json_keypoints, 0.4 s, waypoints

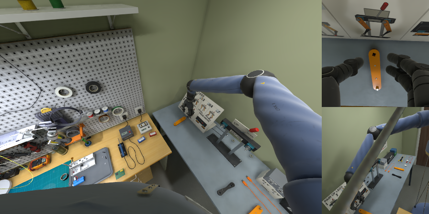R 898 6 97, -1 1 -100, -68 -73 0, 49, tips 0 -37 177, 15 35 178, -15 35 178. Base. Camera 136 22 957, 65 22 -73, 32 -95 0
{"arm": {"points": [899.2, 5.1, 217.4, 921.3, 31.1, 97.2, 874.2, -19.5, 97.5], "thumb": [0.0, -36.9, 177.0], "index": [15.2, 34.5, 178.5], "middle": [-15.2, 35.0, 178.1]}, "base": [0.0, 0.0, 0.000]}

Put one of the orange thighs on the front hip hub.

{"arm": {"points": [880.6, 21.1, 195.8, 899.7, 49.9, 75.8, 860.3, -6.8, 75.8], "thumb": [0.0, -37.0, 176.9], "index": [15.2, 34.6, 178.4], "middle": [-15.2, 35.1, 178.0]}}
